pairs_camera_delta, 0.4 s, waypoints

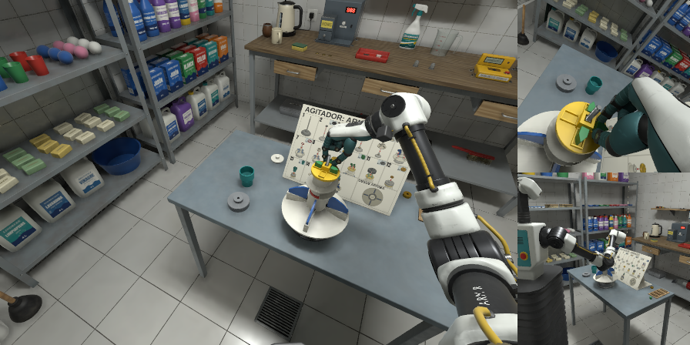R 201 -34 698, -20 74 64, -81 -49 33, 1, tips 15 35 124, 16 57 126, 6 45 63, -10 43 56, -22 42 50. Base. Head -18 42. Camera 733, 1 -72 -70

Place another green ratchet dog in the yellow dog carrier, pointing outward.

position x=-3 y=+2 z=+2 rotation rx=+0.5 ry=+2.6 rz=-7.3 grip=+1 thumb thumb_x=+1 thumb_y=+11 thumb_z=-4 index index_x=+2 index_y=-12 index_z=-4 middle middle_x=+0 middle_y=+0 middle_z=+0 ring ring_x=+0 ring_y=-1 ring_z=+0 little little_x=+1 little_y=-1 little_z=+1 | base forward=+0 left=+0 turn_left=+0.0
